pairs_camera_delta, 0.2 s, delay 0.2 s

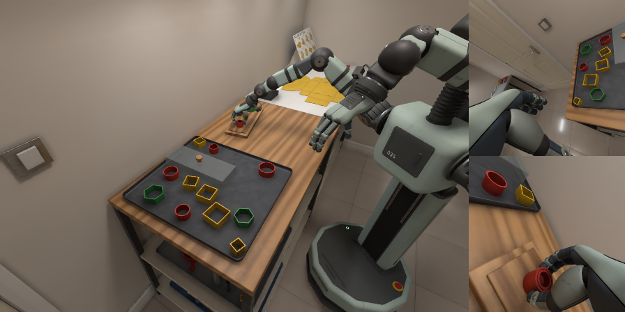R 30 -177 1246, -1 77 64, -99 -10 11, 33, tips 12 16 105, 20 62 105, 5 62 105, -8 35 48. L 230 -40 563, 1 78 63, 94 -22 27, 81, tips 13 10 103, 18 -89 104, 3 -89 105, -11 -90 102. Base. Camera 1547, 0 -78 -63

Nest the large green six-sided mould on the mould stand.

R: position x=+0 y=-23 z=-40 rotation rx=+0.0 ry=-0.9 rz=-0.7 grip=+8 thumb thumb_x=+1 thumb_y=-4 thumb_z=+0 index index_x=+0 index_y=+5 index_z=+0 middle middle_x=+0 middle_y=+5 middle_z=+0 ring ring_x=+0 ring_y=-2 ring_z=+6 | L: position x=+1 y=+0 z=+0 | base forward=+0 left=+0 turn_left=+0.0
